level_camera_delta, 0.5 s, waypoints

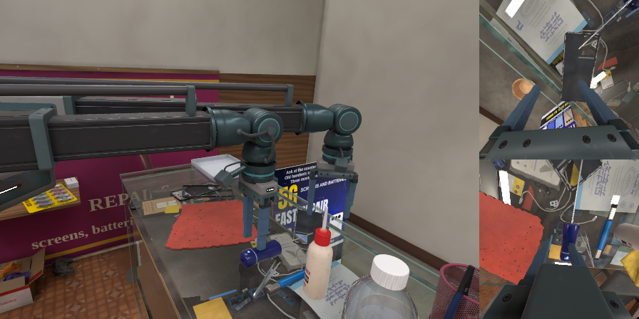R 42 337 497, 0 100 0, 53 0 -85, 39. L 237 337 621, 0 100 0, -99 0 12, 80. Camera 378, 1 31 95, 100 -3 0

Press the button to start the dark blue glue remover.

R500492500500500500500 L500492500
